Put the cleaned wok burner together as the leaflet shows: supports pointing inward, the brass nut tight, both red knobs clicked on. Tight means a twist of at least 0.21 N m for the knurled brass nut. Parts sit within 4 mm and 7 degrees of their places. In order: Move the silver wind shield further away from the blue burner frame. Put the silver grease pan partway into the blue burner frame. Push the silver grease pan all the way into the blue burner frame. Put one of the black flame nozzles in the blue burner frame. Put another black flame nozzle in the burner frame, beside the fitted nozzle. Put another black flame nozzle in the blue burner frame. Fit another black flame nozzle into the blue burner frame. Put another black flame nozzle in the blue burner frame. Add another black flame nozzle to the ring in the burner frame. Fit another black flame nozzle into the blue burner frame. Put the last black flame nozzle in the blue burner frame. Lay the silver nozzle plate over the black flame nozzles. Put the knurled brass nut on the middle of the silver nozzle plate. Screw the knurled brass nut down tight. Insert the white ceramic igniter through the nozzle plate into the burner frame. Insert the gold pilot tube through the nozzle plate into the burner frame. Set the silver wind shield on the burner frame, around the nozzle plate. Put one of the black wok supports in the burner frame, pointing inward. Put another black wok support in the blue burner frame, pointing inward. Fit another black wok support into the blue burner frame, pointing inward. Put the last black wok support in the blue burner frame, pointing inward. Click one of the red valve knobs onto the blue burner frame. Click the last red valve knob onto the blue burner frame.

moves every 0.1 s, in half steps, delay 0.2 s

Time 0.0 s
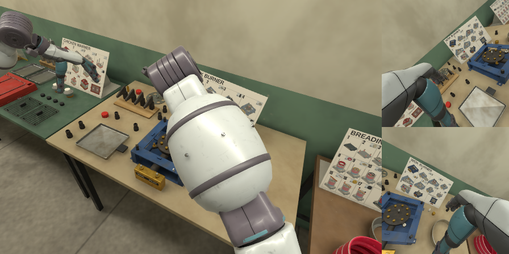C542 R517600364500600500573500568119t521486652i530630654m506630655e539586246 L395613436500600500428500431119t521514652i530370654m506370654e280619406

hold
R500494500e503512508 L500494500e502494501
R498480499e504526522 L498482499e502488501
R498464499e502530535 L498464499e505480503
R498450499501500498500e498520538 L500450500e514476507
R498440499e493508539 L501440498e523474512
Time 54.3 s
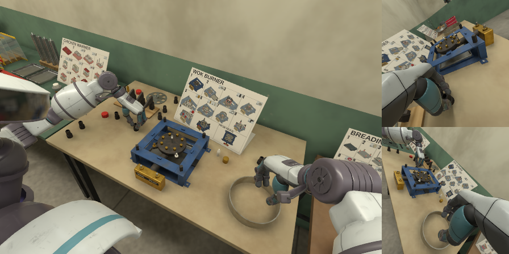C542 R567627329500600500488500599035t522530653i534586655m509586654e564574191 L443677449500600500402500522010t521461653i534430655m509432654e333660400

Le466446523
L499498502t502490497i498507498e463436524
Lt502488497i498508498m500504499e466436523
Lt502487496i498509497e468436522
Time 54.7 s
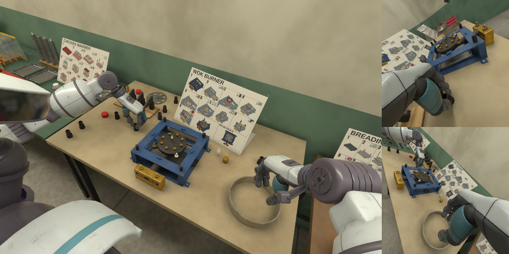C542 R567627329500600500488500599035t522530653i534586655m509586654e564574191 L443677449500600500402500522010t521461653i534430655m509432654e329654402

Lm499505498e472438519
Lt502486497e475438518
Le479438518
Le483444516
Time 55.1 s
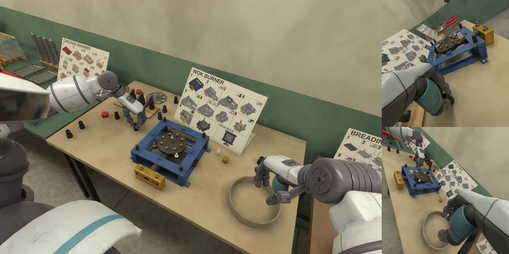C542 R567627329500600500488500599035t522530653i534586655m509586654e564574191 L443677449499600500402499522009t521460653i534430655m509432654e323641407

Lt502489497i498508497m500503499e487454511
Lt502491497i498507497m500502499
hold
hold
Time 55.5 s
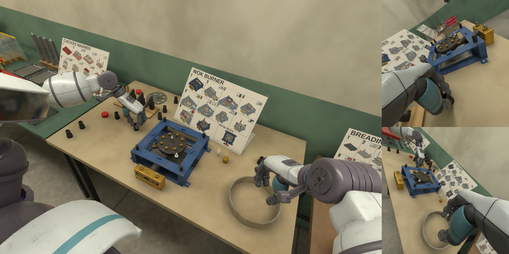C542 R567627329500600500488500599035t522530653i534586655m509586654e564574191 L443677449500600500402500522009t521460653i534430655m508432654e319630410

hold
L505484496
L511466488500502500500
L523448474500506500500
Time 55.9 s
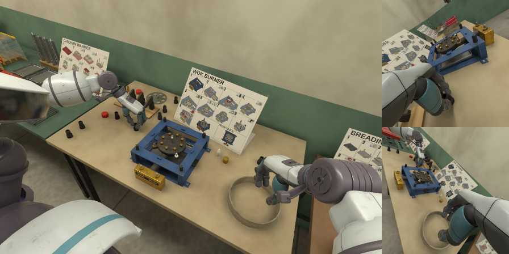C542 R567627329500600500488500599035t522530653i534586655m509586654e564574191 L443677449500600500402500522009t521461653i534430655m508432654e319629410

L534438461500512500500
L546430452500516500500t502489497i499508497e534484525
L554426445500518500500t502488497i498509497m500503499e545482530
L556426439500518500500t502486497i498510497e552484530
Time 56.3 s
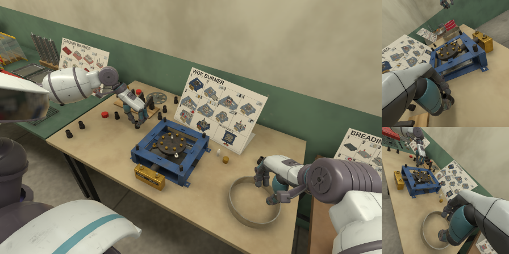C542 R567627329500600500488500599035t522530653i534586655m509586654e564574191 L447668445500600500403500526009t521461653i534430655m508432654e321628412

L558430436498520499500e559490529
L563438431498520499500m500504498e564492529
L567452427499518502500t502487496e571496528
L572466422499518502500e576500526
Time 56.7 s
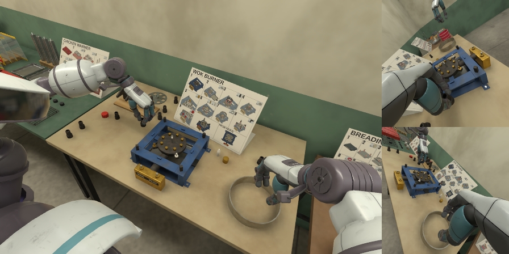C542 R567627329500600500488500599035t522530653i534586655m509586654e564574191 L458653433500600500407500538009t521460653i534430655m509432654e331625418

L575478422498518499500e577504522
L575492417498520499500
L573498421500518500500
L565510428500516500500
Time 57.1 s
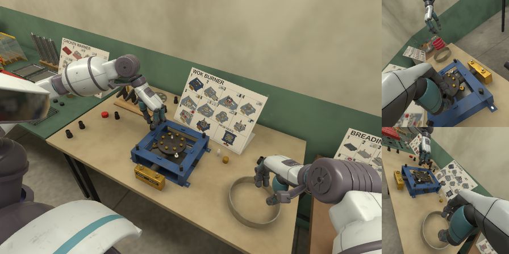C542 R567627329500600500488500599035t522530653i534586655m509586654e564574191 L472646418500600500413500550009t521460653i534430655m509432654e346624423

L553516442498514499500
L534524461
L517526480498504499500
L506520492
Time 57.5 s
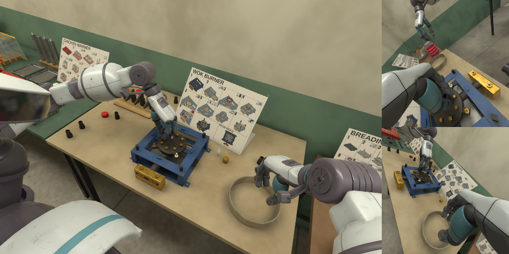C542 R567627329500600500488500599035t522530653i534586655m509586654e564574191 L485648403499600500420500560009t521460653i534430655m509432654e361627425

hold
L500502500501500498500
L500500500
hold
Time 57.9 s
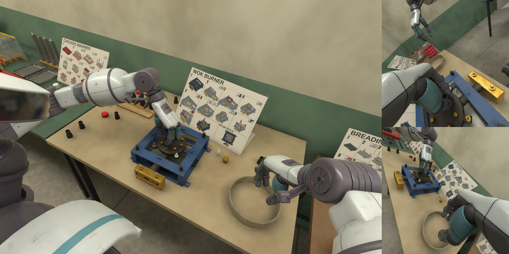C542 R567627329500600500488500599035t522530653i534586655m509586654e564574191 L488651400499600499421500561009t521460653i534430655m509432654e364630424

L498500499
L496506495i498511496m500503499
L494512495
L497520496
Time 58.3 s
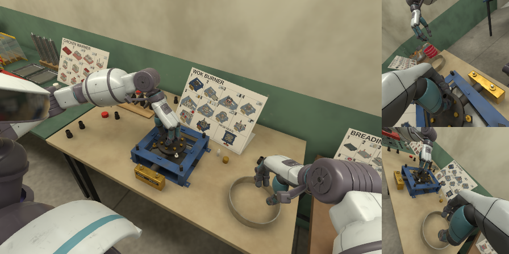C542 R567627329500600500488500599035t522530653i534586655m509586654e564574191 L488651400500600499421501561009t521460653i534430655m509432654e363630424

L498522499e496502498
L500520500
L500512500
hold
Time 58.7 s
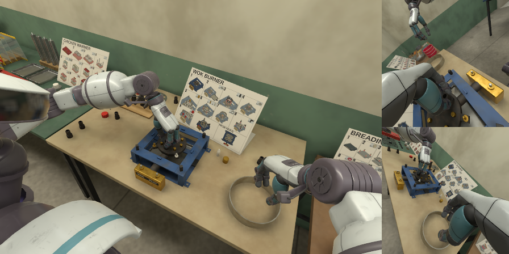C542 R567627329500600500488500599035t522530653i534586655m509586655e564574191 L487655399500600499421500561008t521460653i535430655m509432654e362632424

hold
hold
Lt502493498i498506498m500502499
Lt500501500i500501500m500501500
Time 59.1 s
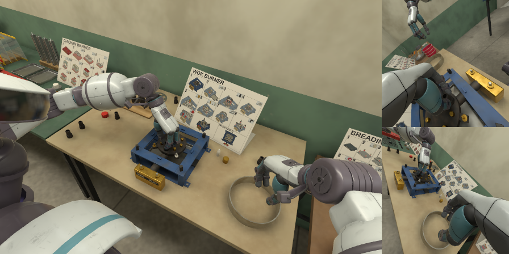C542 R567627329500600500488500599035t522530653i534586655m509586655e564574191 L487657400500600499421501561008t521460653i535430655m509432654e362632423

L500498500i500499500m500499500
hold
Lt500500499i500499500m500498500
Lt500501500i500499500m500498500
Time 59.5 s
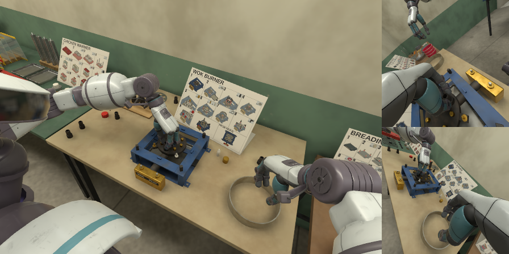C542 R567627329500600500488500599035t522530653i534586655m509586654e564574191 L487656400500600499421501561012t521462653i535429655m509431655e362632423

Lt500505500i500495500m500494500
L500498500t500508500i499489499m500489500
L499484502t501510500i499487499m500487500
L499470506t501506500
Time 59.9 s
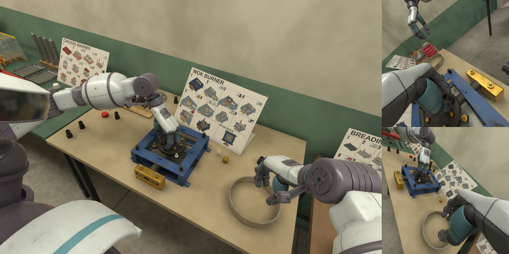C542 R567627329500600500488500599035t522530653i534586655m509586655e564574191 L487656400500600499421501561018t521465653i535426655m509426655e362632423

L495458527500494500500t501502500
L489458551500486500500t500498500i500499500
L483470581502480501500t500497500
L479486597499476502500
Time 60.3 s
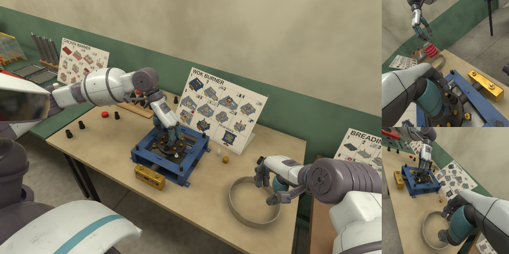C542 R567627329500600500488500599035t522530653i534586655m509586655e564574191 L486650403500600499419501559037t521472653i534414654m509415655e362629424

L477496605500474500500
L476500607500472500500e462484498
L476502607502472501500e469482499
L477502605502472501500e478486500
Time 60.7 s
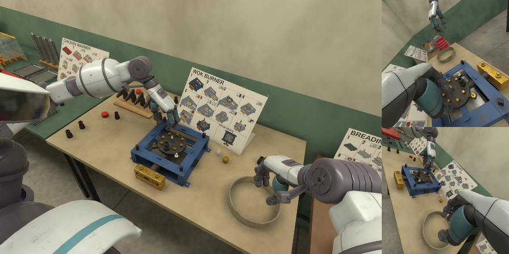C542 R567627329500600500488500599035t522530653i534586655m509586654e564574191 L482647422500600499410500545034t522469653i534414654m509415655e356626424

L478508603502472501500e480492499
L478516603503472499500e481496497
L477530601503474499500e484500496
L479542597503474499500
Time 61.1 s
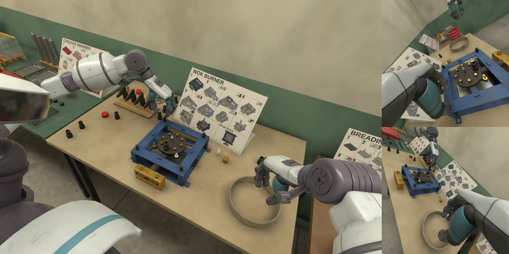C542 R567627329500600500488500599035t522530653i534586655m509586654e564574191 L477648443499600499403500526034t522469653i534414654m509415655e351623424

L480554591502472501500
L482560583502472501500
L484562570502476501500
L488558557503480499500
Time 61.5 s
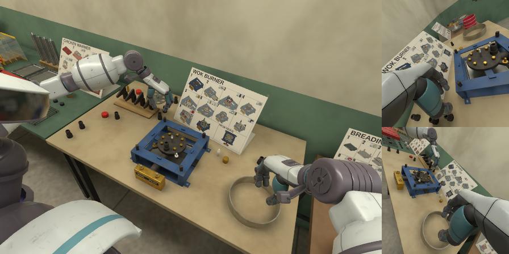C542 R567627329500600500488500599035t522530653i534586655m509586654e564574191 L473657463500600499400500507034t522469653i534414654m509415655e349624423

L492546537
L495536522
L500520509
L501508503
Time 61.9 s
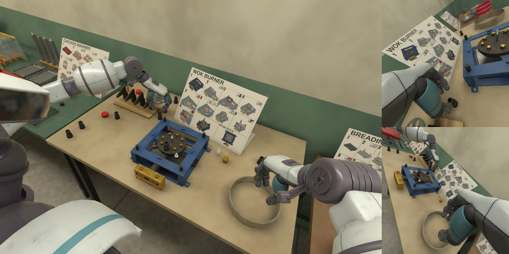C542 R567627329500600500488500599035t522530653i534586655m509586655e564574191 L471667473500600499400500496034t522469653i534414654m509415655e349628422

hold
hold
L500500500500498500500
hold
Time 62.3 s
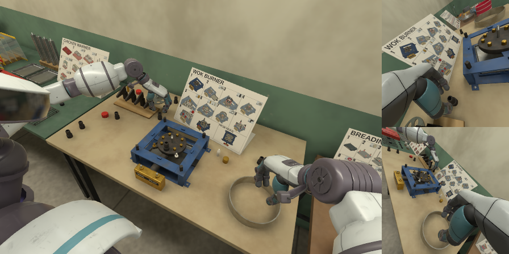C542 R567627329500600500488500599035t522530653i534586655m509586655e564574191 L471669474500600500400500496034t522469653i534414654m509415655e349629422

hold
hold
L503510499t500498500i500503500m500504500
L505520498t500496500i500504500m500505500
L504530497500502500500i500504500m500505500e501506498
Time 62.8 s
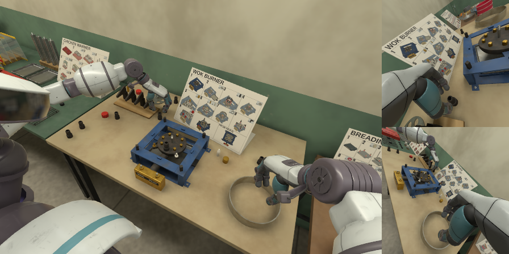C542 R567627329500600500488500599035t522530653i534586655m509586654e564574191 L471669474500600500400500495034t522469653i534415654m509415655e349629422

L501532498t500496500i500504500m500506500
L500528500t500497500i500504500m500505500
L501522498t500497500i500504500m500506500
L500512500t500497500i500505500m500506500
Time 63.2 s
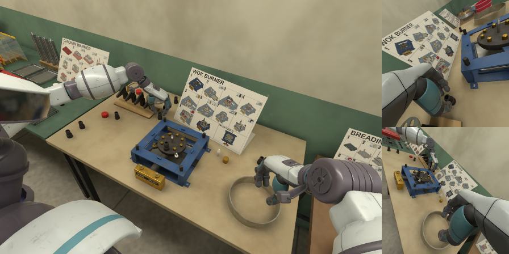C542 R567627329500600500488500599035t522530653i534586655m509586655e564574191 L471675474500600500400500496023t522465653i534420654m509422655e349631421

Lt500496500i500505500m500506500
Li500505500m500506499
Lt499501500i500505500m500501499
Li500505500
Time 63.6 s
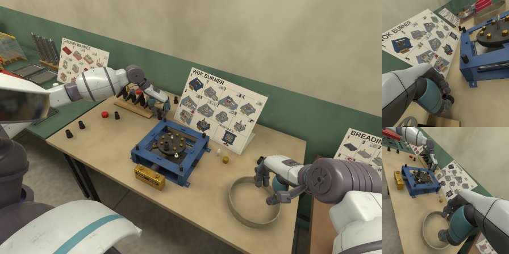C542 R567627329500600500488500599035t522530653i534586655m509586655e564574191 L471677474500600500400500496014t522462653i534426655m509429655e349632421

Li499505500
Lt500495499i499501499m500502499
Lt501489498i499502499m499505499
Lt502485496i499503498m499506498
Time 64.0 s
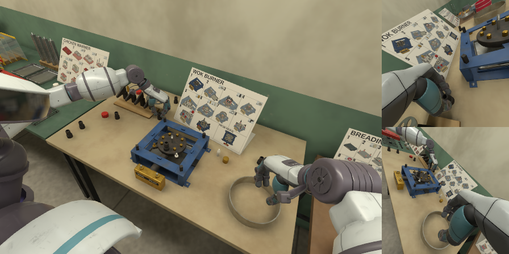C542 R567627329500600500488500599035t522530653i534586655m509586655e564574191 L471677474500600500400500496013t521463653i534430655m509429654e349632421

Lt501489497m500505498
Li499505498m500505498
hold
hold
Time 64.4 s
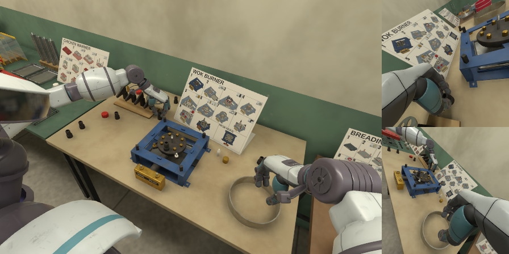C542 R567627329500600500488500599035t522530653i534586655m509586655e564574191 L471677474500600500400500496010t522460653i534429655m509431654e349632421

L500482500
L500460500500498500500
L500432500502492501500i499506498
L500414500500486500500t500491498
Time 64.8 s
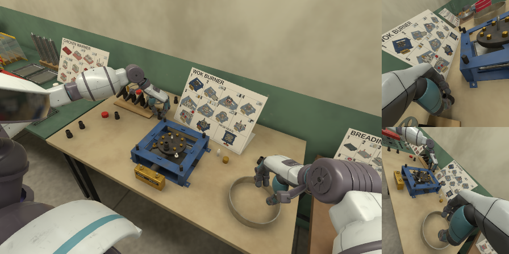C542 R567627329500600500488500599035t522530653i534586655m509586654e564574191 L471675474500600500400500496010t522460653i534429654m509431654e349632421

L502394501500482500500t500490497m500506497e494456512
L503386495500482500500t501488497e493446514
L508388480500480500500t501486496i498507498m499507497
L513398457500480500500
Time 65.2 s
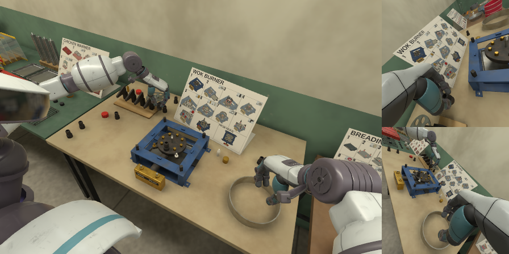C542 R567627329500600500488500599035t522530653i534586655m509586654e564574191 L471657474500600500401500486010t522460653i534429654m509431654e348625423

L524424429500480500500
L531452406500480500500
L536478392500480500500
L538492389498480499500e512498504
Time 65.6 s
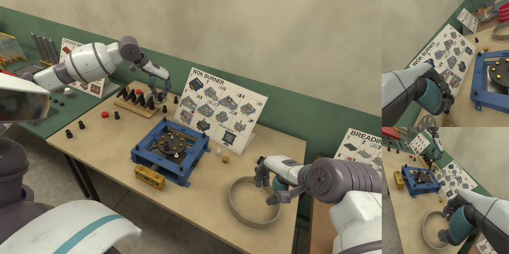C542 R567627329500600500488500599035t522530653i534586655m509586655e564574191 L475639463500600500404500472009t522460653i533429655m508432654e347617425

L538498389498480499500
L538500389498480499500
L539498387500480500500
L538500384499480502500
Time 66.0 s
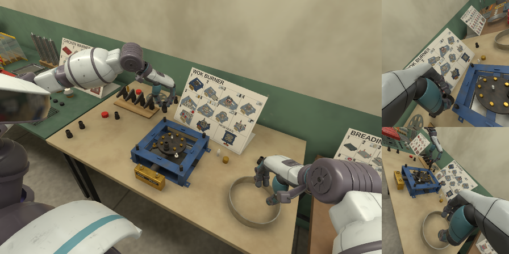C542 R567627329500600500488500599035t522530653i534586655m509586654e564574191 L482637441500600500409500459009t522460653i533429655m508432654e349617426

L537500386499480502500
L538502389498480499500e571504507
L538510389500480500500e576506506
L535520394500482500500e580514501
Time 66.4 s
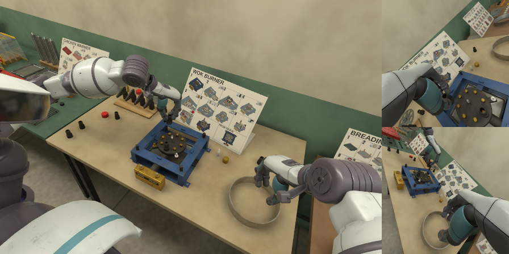C542 R567627329500600500488500599035t522530653i534586655m509586655e564574191 L489637418500600500416500446009t522460653i533429655m508432654e359619427

L526542424500484500500t500487496e561528496
L514562460499486502500e531536492
L505562487499490502500e507534490
L499548497500494500500e497526492
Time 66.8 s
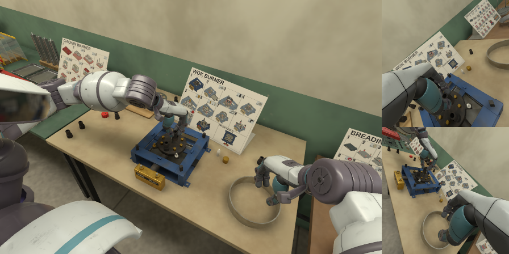C542 R567627328500600500488500599035t522530653i534586655m509586655e564574191 L496644400500600500423500436009t522460653i533429655m508432654e374622427

L498526499
hold
hold
hold
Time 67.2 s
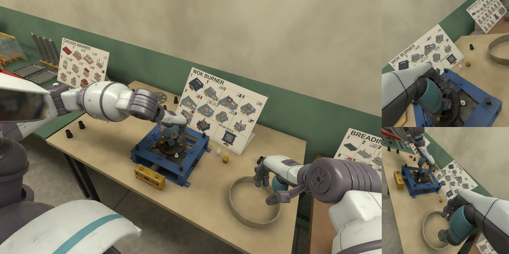C542 R567627329500600500488500599035t522530653i534586655m509586654e564574191 L496652400500600500426499433009t522460653i533429655m508432654e374628426

hold
L498504499
L496508498t499488497
L496516498
L498520499
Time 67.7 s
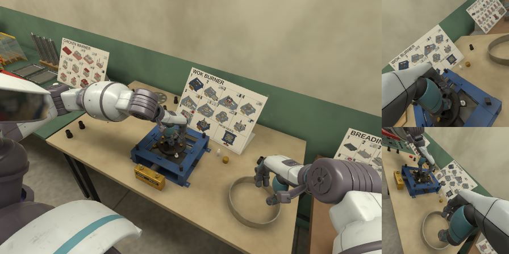C542 R567627329500600500488500599035t522530653i534586655m509586654e564574191 L496652399500600500426500433009t522460653i533429655m508432654e374628426

L498522499
L500518500498500499500
hold
L500502500
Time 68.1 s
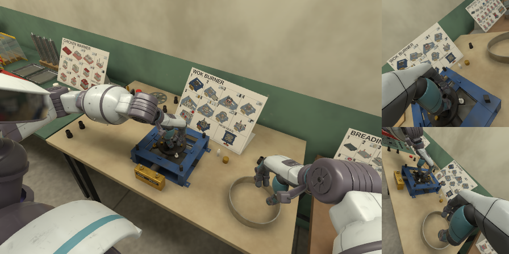C542 R567627329500600500488500599035t522530653i534586655m509586655e564574191 L495656399500600500426500433009t521460653i533429655m508432654e373630425

hold
hold
Lt500493499i500504499m500503499
L500498500t500499500i500501500m500501500
